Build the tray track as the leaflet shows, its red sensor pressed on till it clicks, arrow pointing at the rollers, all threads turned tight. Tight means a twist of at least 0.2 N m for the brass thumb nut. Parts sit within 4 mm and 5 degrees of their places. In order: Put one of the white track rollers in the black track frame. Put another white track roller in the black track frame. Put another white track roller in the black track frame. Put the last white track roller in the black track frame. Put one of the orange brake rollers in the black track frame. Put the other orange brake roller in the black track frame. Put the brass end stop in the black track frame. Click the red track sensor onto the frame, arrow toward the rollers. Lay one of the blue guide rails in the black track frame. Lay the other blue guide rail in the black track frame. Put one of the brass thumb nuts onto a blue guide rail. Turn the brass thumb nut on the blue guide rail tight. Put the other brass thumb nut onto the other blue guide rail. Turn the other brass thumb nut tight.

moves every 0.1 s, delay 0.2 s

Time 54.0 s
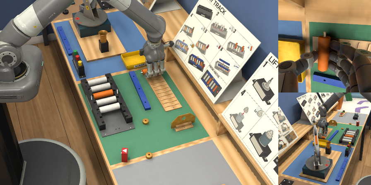C543 R519803613497598518535517408022t500474675i530520678m500520678r470520678e447672579

R500496500i500489496m500488496r500489496
R500490500
R500483500
R495481492500500498500
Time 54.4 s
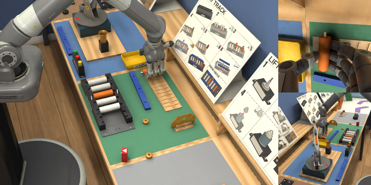C543 R519802613497598518535517408021t500476675i530520678m500520678r470520677e447671579

R487482479499500494500
R482485470499501489500
R480490469499501485500
R479494470498501482500
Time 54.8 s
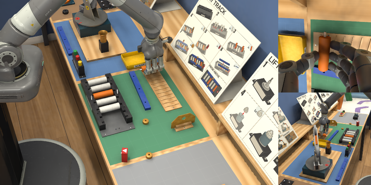C543 R515794607504599517536514408021t500476675i530520678m500520678r470520677e438661575

R479496471497502482500
R478495466496502484500
R476495460495502488500
R474496455495501493500
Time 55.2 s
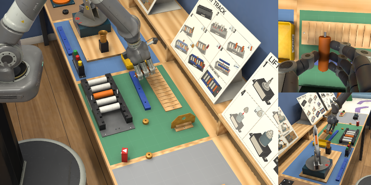C543 R507792594530594514536502407021t500476675i530520678m500520678r470520677e424649569

R474496453495501498500
R474497452496501501500
R474497452496501503500
R476498454497500508500
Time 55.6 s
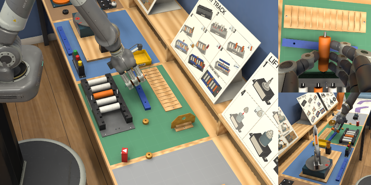C543 R497790577539592507534493406021t500476675i530520678m500520678r470520677e416644564

R481498460500500514500
R485499465503499518500
R487499469505499519500
R487501468507499518500
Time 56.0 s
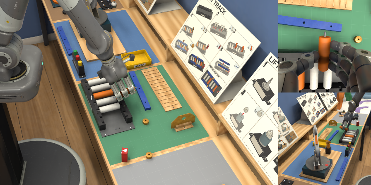C543 R486789557529596504534494406021t500476675i530520678m500520678r470520677e410641554

R485503463508499516500
R485508466506499513500
R489515478503499507500
R495516490
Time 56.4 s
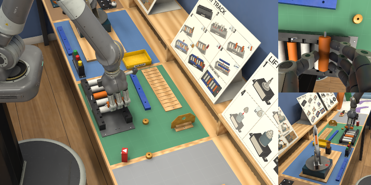C543 R478790540501599515535514407021t500476675i530520678m500520678r470520677e418645543

R498508496500500501500
R500501499
hold
hold
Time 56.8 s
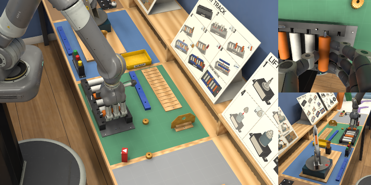C543 R476795536497598517535517408021t500476675i530520678m500520678r470520677e421647541

hold
R499504500
R499509500
R500511500
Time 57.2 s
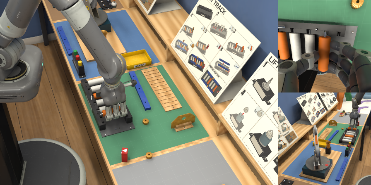C543 R476795536497599517535517408021t500476675i530520678m500520678r470520677e422648541

R500510500
R500508500
R500507500
R500504500
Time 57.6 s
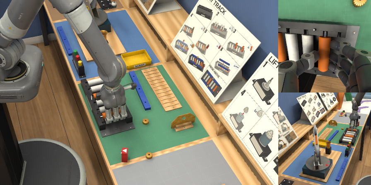C543 R476799536497598517535517408021t500476675i530520678m500520678r470520677e425650540

hold
hold
Rt500511497i500494498m500494498r500494498
Rt500499500i500499500m500499500r500499500
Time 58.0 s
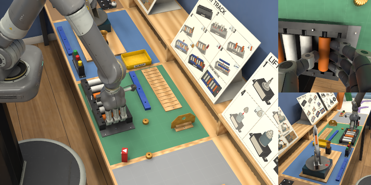C543 R476801536497599517535517408021t500476675i530520678m500520678r470520677e426650540

R500495500t500498500i500502500m500502500r500502500
R500485500
R507478500499501498500m500501500
R520479498497501495500
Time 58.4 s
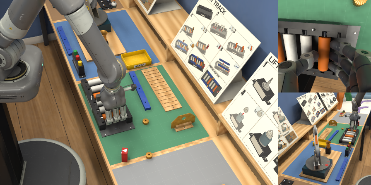C543 R476798536497599517535517408025t500473676i530521678m500522678r470522678e424649541

R528484497494501491500t500501500i500502500m500502500r500501500
R527490498492501487500r500502500
R523492499492501485500m500502500
R521493499492501485500i500501500
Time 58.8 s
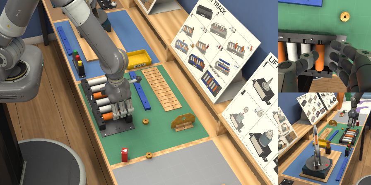C543 R486791535510599509535505406026t500474675i530523678m500523678r470523678e419645545

R524493498492501484500
R529492498493501484500
R536491497494501486500
R543491495496501491500
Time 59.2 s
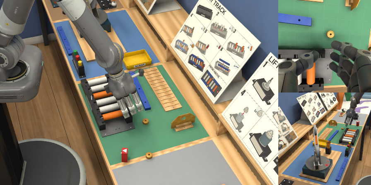C543 R496788534530595499533489406026t500474675i530523678m500524678r470524678e416644547

R548491494
R549491494
R550491494502500502500
R550492494504500506500
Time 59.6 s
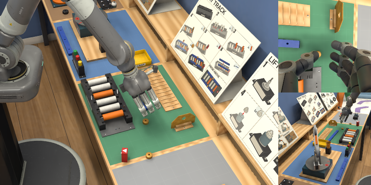C543 R518783531539592494531481407026t500474675i530524678m500524678r470524678e424648550

R550494493503500508500
R550496494502500507500
R541501496501500504500
R527509497
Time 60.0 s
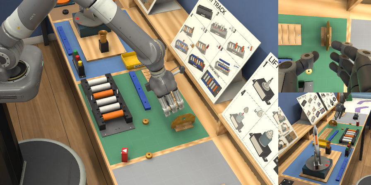C543 R540780529529596499532489406026t500474675i530524678m500524678r470524678e440660549

R514510498
R505505499
hold
hold
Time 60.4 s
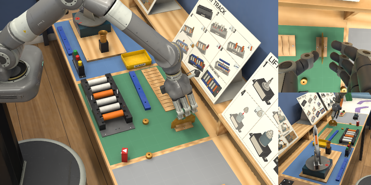C543 R548784528528596499532490406026t500474675i530524678m500524678r470524678e446666548

hold
R500507500t500504500i500496500m500495500r500496500
R500514500
R500519500i500496500m500495500
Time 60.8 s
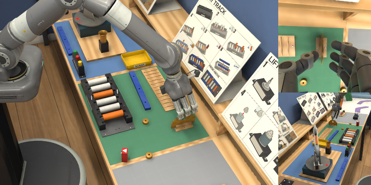C543 R548785528528596499532489406025t500475675i530523678m500523678r470523678e447666548

R500518500t500504500i500496500m500497500r500496500e505507495
R499515500t500504499i500498500m500498499r500498500
R499512499t500502500i500498500m500499500
R500507500t500505498i500497499m500496499r500498499
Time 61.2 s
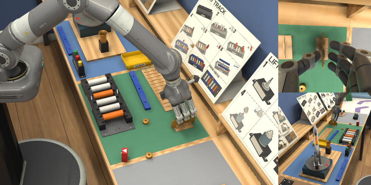C543 R548792528528596499532489406016t500479675i530518678m500518678r470519678e449670547

R500502501t500511496i500494498m500493498r500494498
Rt500501500i500499500m500499500r500499500
Rt500505499i500497500m500498500r500497500
Rt500494503i500503502m500504502r500502502
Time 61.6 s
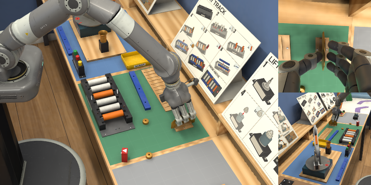C543 R548794528528596499532489406004t500486673i530514677m500513677r470515676e450670547

Rm500503501r500502501
Rt500499502i500498501m500498501r500498501
Rt500502501i500495500m500495500r500495500
Ri500494500r500495500
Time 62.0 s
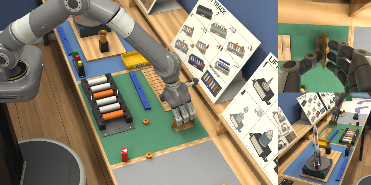C543 R548794528528596499532489406011t500482675i530516678m500516678r470517678e450670547

Rt500504501i500494500m500494500r500495500
Rt500504500i500494500m500495500r500495500
Rt500505500m500495500r500495500
Rt500501500i500499500m500499500r500499500
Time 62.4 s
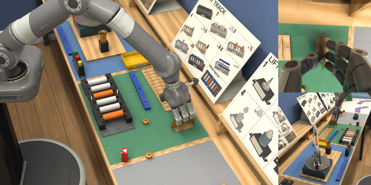C543 R548794528528596499532489406001t500486676i530509679m500510678r470511678e450670547

R500496500t500508496i500496498m500497498r500497498
R499491500t500514493i500493496m500493496r500494497
R491484500499499499500t500519490i500490495m500490495r500491496
R479480500499500498500
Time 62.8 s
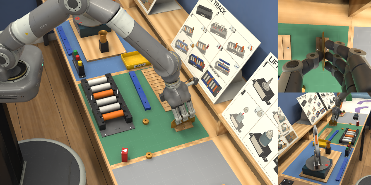C543 R548793528528596499532490406000t500487676i530508678m500509678r470509678e450670547

R465482501499500495500r500491496
R453487501497500493500
R447491501497501492500t500517492
R446493502497501493500
